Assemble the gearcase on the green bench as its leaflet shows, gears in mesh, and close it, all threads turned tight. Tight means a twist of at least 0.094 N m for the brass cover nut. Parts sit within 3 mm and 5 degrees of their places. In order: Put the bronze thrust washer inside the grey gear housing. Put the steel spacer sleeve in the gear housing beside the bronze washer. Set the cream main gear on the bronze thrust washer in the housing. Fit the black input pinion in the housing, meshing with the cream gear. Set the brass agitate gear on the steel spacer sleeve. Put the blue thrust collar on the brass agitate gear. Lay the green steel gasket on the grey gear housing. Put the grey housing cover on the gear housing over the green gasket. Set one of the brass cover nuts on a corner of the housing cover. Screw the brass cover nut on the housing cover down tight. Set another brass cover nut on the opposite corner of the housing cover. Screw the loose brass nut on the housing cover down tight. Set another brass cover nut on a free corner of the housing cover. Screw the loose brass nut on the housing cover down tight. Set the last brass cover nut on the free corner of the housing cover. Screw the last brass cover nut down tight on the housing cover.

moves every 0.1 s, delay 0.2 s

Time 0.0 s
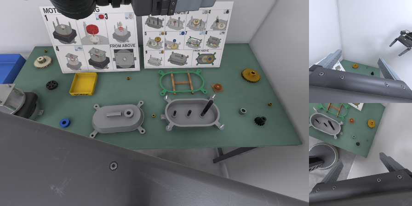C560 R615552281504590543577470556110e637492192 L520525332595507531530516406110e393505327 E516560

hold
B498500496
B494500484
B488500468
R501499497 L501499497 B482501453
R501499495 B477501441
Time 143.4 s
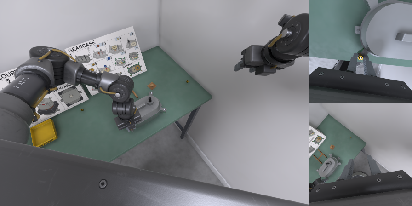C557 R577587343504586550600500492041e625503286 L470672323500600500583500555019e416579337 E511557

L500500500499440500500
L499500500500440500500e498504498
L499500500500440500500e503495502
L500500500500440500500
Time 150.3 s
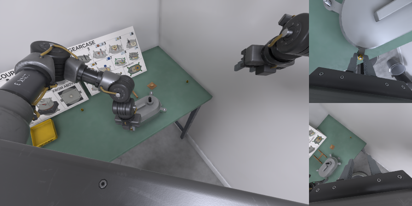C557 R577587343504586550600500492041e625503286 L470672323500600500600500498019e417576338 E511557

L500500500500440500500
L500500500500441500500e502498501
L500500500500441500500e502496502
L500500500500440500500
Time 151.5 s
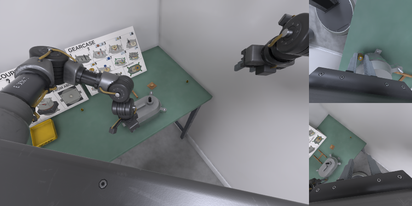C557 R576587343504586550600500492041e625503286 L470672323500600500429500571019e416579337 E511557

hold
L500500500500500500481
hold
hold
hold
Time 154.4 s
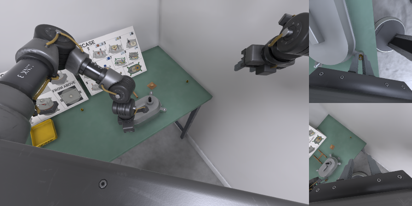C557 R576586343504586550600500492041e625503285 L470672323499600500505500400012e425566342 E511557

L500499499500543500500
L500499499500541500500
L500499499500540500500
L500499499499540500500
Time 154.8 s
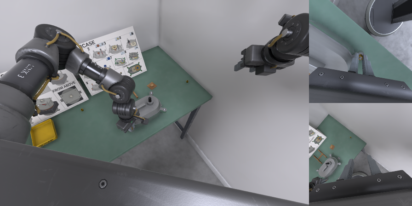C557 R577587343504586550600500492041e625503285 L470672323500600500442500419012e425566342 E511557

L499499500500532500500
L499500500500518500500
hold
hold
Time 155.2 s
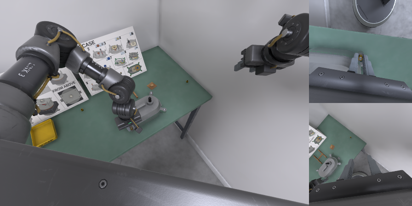C557 R576587343504586550600500492041e625503286 L470672322500600500410500457014e426564342 E511557

hold
L500500500500500500510
L500500500500500500505
hold
hold
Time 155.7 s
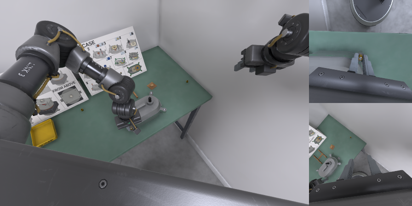C557 R576587343504586550600500492041e625503286 L470672323500600500407500462014e426564342 E511557

hold
hold
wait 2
L500487500
L501474499
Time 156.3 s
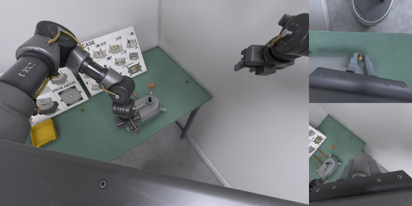C557 R576587343504586550600500492041e625503286 L470672323500600500407500462019e426564342 E511557

L507461497
L515456492
L528458488
L537467483
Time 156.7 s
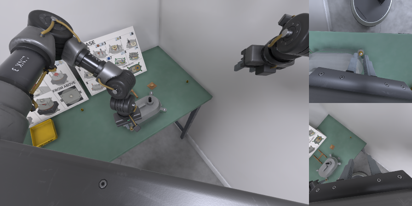C557 R577587343504586550600500492041e625503286 L472661322500600501408500462019e426558343 E511557

L542485481
L539500482e548503497
L525507488e532505498
hold
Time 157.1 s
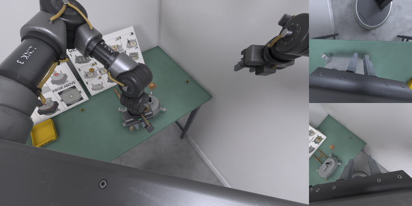C557 R576587343504586550600500492041e625503286 L486651316500600501407500462019e440549345 E511557

hold
hold
hold
hold
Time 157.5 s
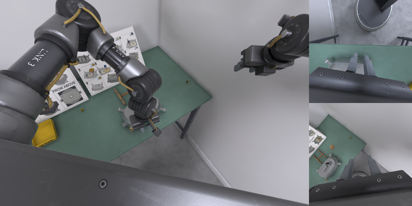C557 R576587343504586550600500492041e625503286 L490652314500600500408500462019e449550344 E511557

hold
R501505500e500505499 L501505500e500505500
R500512500e500513499 L500513500e500513500
R499521500e500521500 L499521500e500522500
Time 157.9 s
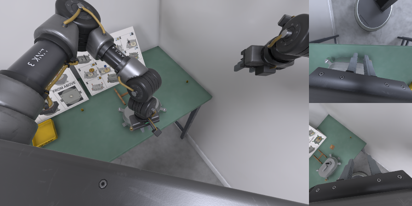C557 R576587343504586550600500492041e625503286 L490652314500600500407500462019e449550344 E511557

R499527500e500526502 L499527500e500527500
R500530500e500528503 L500529500e500529500
R500526500e500525501 L501526500e501526500
R500524500e500524500 L500524500e500524500
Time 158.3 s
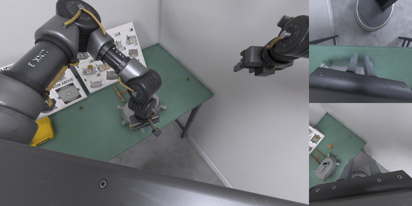C557 R577588343504586550600500492041e625504286 L490654314500600500408500462019e449551344 E511557

R500521499e500523499 L500522499e500522500
R500516499e500519497 L499517499e500517500
R500508500e500510497 Le500509500
R500502500
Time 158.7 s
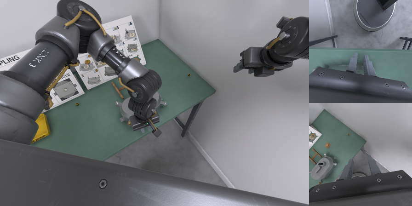C557 R577588343504586550600500492041e625503286 L490654314500600500408500462019e449550344 E511557

hold
hold
hold
hold
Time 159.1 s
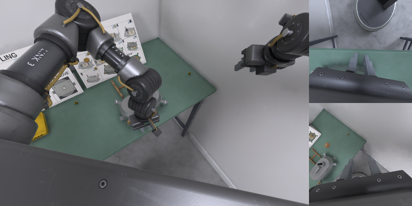C557 R577586343504586550600500492041e625503285 L490652314500600500407500462019e449550344 E511557

L483490508500492500500
L465481516500485500500
L450479523500481500500
L446485523500480500500
L445490524499480500500e432485492
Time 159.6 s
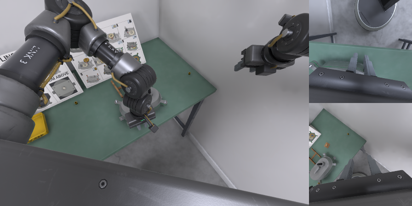C557 R576587343504586550600500492041e624503285 L484649317500600501411500453019e440547345 E511557

L447493524500480500503
L447494525500480500500
L447495524500481500500
L446496524500481500500e438503474
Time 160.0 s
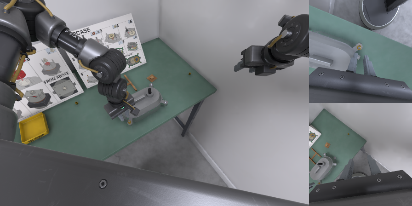C557 R577587343504586550600500492041e625503286 L463644326500600500427500432021e415541341 E511557

L445498524500480501500e443507472
L445499524500480501500
L446500525500480500503
L447501525500481500500
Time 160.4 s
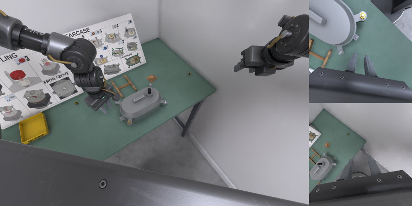C557 R577587343504586550600500492041e625503286 L442643335500600500448500415022e390542332 E511557

L446504525500480500500
L446506525500480501500e470510475
L446508524500480501500
L447512524500481501500
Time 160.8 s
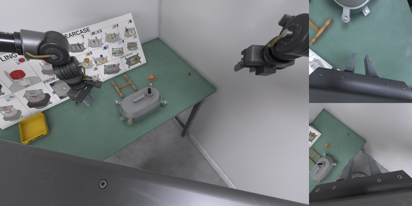C557 R577587343504586550600500492041e625503286 L421643344501600500472500404025e374543320 E511557

L449516523501481500500
L455527520501480500500
L464533516501481500500
L479526510500487501500
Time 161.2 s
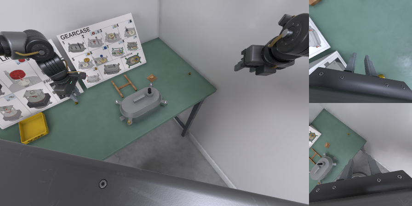C557 R577587343504586550600500492041e625503286 L400647353500600499498499400025e367547313 E511557

L492512505
hold
hold
hold
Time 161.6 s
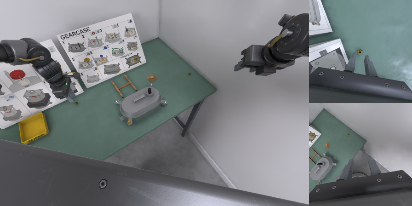C557 R577587343504586550600500492041e625503285 L390657358500600499517499401025e368552313 E511557

hold
L499513501501502500500
L498524501501503500500
L498528500
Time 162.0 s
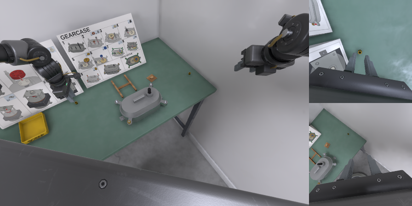C557 R577587343504586550600500492041e625503286 L390657358500600500517500401025e367552313 E511557

L499522500
L500514500
L500507500
hold
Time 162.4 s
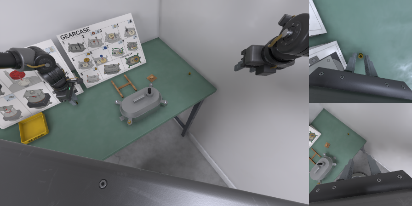C557 R577587343504586550600500492041e625503285 L389666358500600500514500401025e369557315 E511557

hold
L500500499500500500475
hold
L500500500
hold
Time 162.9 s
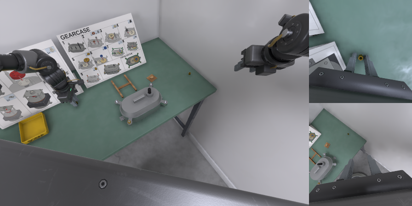C557 R577587343504586550600500492041e625503286 L389667358500600500514500401025e370558315 E511557

hold
hold
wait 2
L500488500
L503475500
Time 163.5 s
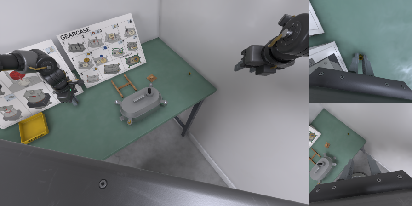C557 R577587343504586550600500492041e625503286 L389668358500600500514500401012e370558315 E511557

L515467503500495500500e499481501
L529468505500491500500
L543473509499488500500
L551479511499486500500
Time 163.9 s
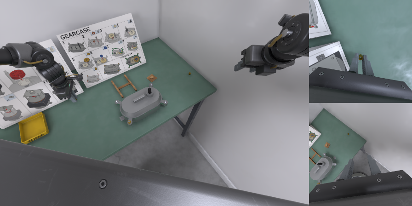C557 R577586343504586550600500492041e625503286 L393658359500600501518501402012e369554314 E511557

L556484511499485500500
L555486511500485500500
L555487511500486500500
L556488511500486500500
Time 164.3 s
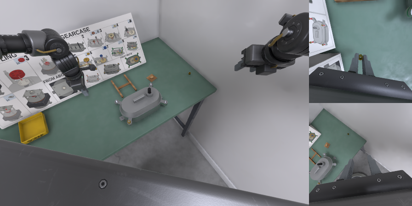C557 R577586343504586550600500492041e625503285 L412650363500600500536500407012e376550322 E511557

L556489511500486500500e540496524
L557490512500485500500
L557490512500485500500
L556492512500486499500
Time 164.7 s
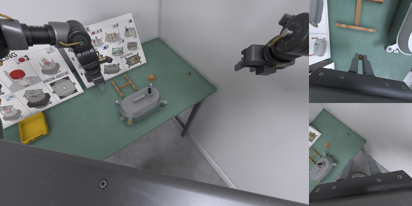C557 R577587343504586550600500492041e625503286 L434646368500600500553500415012e390550332 E511557

L556492511500486499500
L556493511500486500500e552495516
L557494511501486500500e555492514
Re500501500 L557494512501486500500e556495510
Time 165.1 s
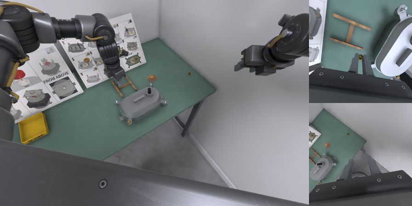C557 R577587343504586550600500492041e625503286 L456643373501600500569499428012e408550340 E511557

L558496512501485500500e557500507
L556500511500485500500e558507504
L555503512501486500500
L550511510500483500500
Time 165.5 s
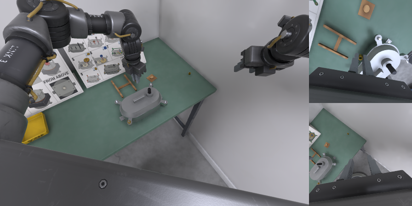C557 R577587343504587550600500492041e625503286 L478641377500600500582500443012e430548344 E511557

L532509506501469500500e538510496
L514504503501454500500e517505498
L501500501501445500500e501500499
L498500500500442499500e499499500
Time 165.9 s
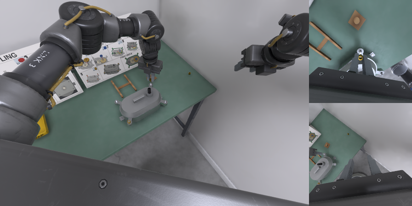C557 R576587343504586550600500492041e625503285 L494644381500600500596500472012e451552343 E511557

L498500499500442499500e499499501
L499500500500443500500e500500500
L500500500500442500500e501500501
L500501499499442500500e501501501
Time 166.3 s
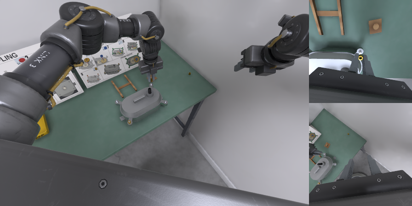C557 R577587343504586550600500492041e625504286 L494644381500600501583499555012e452553344 E511557

L500499500500442500500e501499500
L499500499500442500500e501500501
L500499500500442500500e502498500
L500500500499442500500
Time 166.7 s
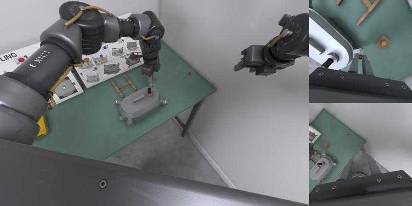C557 R577586343504586550600500492041e625503285 L494643381500600501520499598012e452552343 E511557

L500500500499442500500e502501500
L500500499500442500500e499499500
L500499500500442500500e500499501
L499499500500442500500e500501501
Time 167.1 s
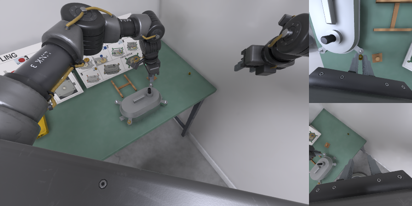C557 R577587343504587550600500492041e625503286 L494644381500600500454500589012e452553343 E511557

L499500499500442500500e500499501
L500500499500446500500
L500500500500464500500
L500500500500484500500
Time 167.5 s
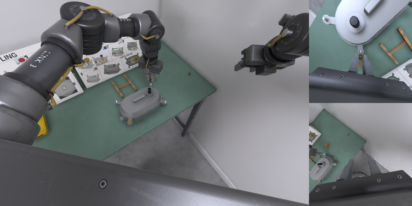C557 R577587343504586550600500492041e625503286 L494644381500600500405500530012e452553343 E511557

hold
hold
L500500500
hold
hold
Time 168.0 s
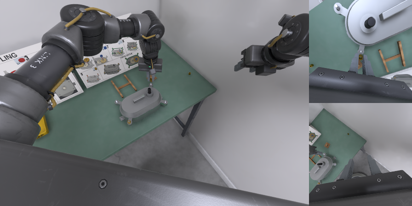C557 R577587343504586550600500492041e625503286 L494644381500600500400500508012e452554343 E511557

L500509500
L499517500
L499519500
L500513501
L500510500
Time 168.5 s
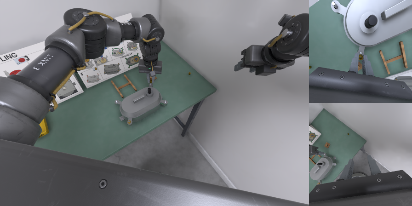C557 R577587343504586550600500492041e625503286 L494648381500600500400500508012e452556343 E511557

L500508500
L500506500
hold
hold
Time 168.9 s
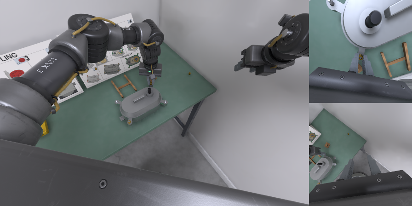C557 R577587343504586550600500492041e625503286 L494651381500600500400500508012e453559343 E511557

hold
L500503501500522500500e501495500
L500503501500545500500
L500503501500558500500
L500503501500560500500e504486499
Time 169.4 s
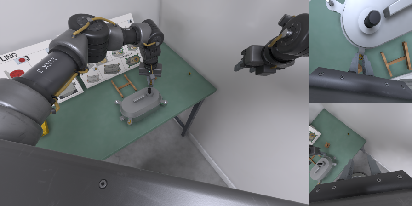C557 R577587343504586550600500492041e625503286 L494651381500600500401500516012e454558343 E511557

L500503501500561500500
L500503501500561500500
L500503501500561500500e503496500
L500503501500561500500e499503499
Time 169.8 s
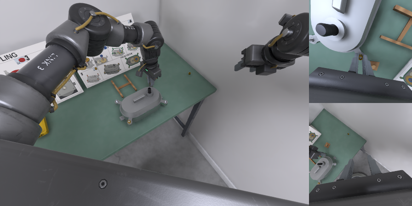C557 R577586343504586550600500492041e625503286 L494651381500600500442500581012e455553343 E511557

L500503501500560500500
L500503501500560500500e501501500
L500503501500561500500e501500499
L500502501500560500500e498504500
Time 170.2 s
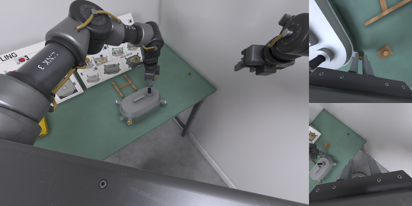C557 R577586343504586550600500492041e625503286 L494651381500600500519500598012e456552343 E511557

L500502501500561500500
L500502501500560499500e497502501
L500502501500561499500e498501501
L500502501500560500500e499503500
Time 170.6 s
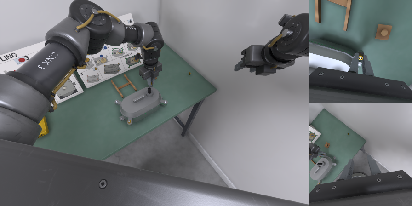C557 R577587343504586550600500492041e625503286 L494651381499600500584500554012e456551343 E511557

L500502501500560500500e500501499
L500502501500561500500e500502500
L500502501500561500500e500501500
L500502501500561500500e501499500
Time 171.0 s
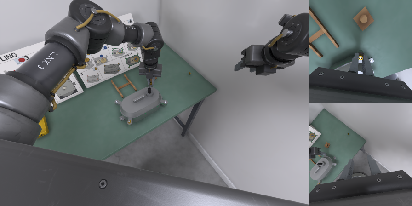C557 R577586343504586550600500492041e625503286 L494651381500600500597500477012e456552343 E511557

L500502501500561499500e498499500
L500502501500561499500e498501501
L500502501500560500500e499504500
L500502501500560500500e500504500
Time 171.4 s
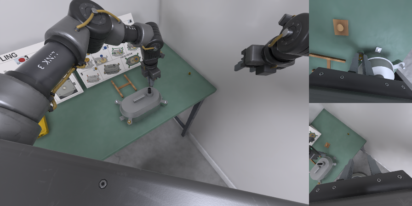C557 R577586343504586550600500492041e625503286 L494651381500600500550500413012e456551343 E511557

L500502501500561500500e501501500
L500502501500557500500
L500502501500538500500
L500502501500517500500e501500500
